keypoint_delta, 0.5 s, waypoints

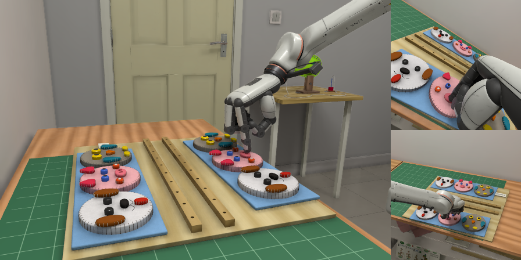R 135 263 815, -5 99 -16, -94 -10 -33, 0, tips 30 62 114, 25 66 176, 9 62 105, -14 57 94, -32 55 85. Base. Camera 321, 0 26 96, 100 -1 0

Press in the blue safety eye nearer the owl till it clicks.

R467488504503500502503501502t500501501i499502501m500500500r500500500l500500500 B500500500
